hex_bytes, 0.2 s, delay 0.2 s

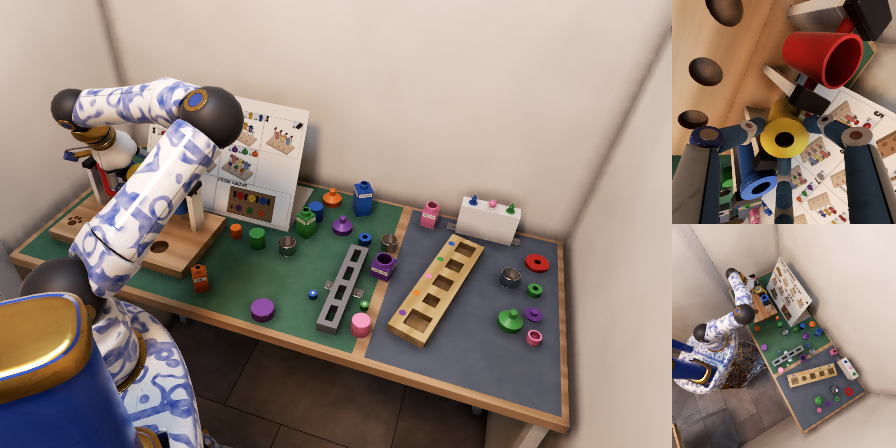R -425 682 935, 14 88 45, 32 -47 83, 49, tips 0 -32 146, 28 16 146, -28 17 146. Base. Camera 838, 3 66 75, 100 -5 0

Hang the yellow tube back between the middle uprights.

805803804800800800C2C800800800800800800800800800800800800
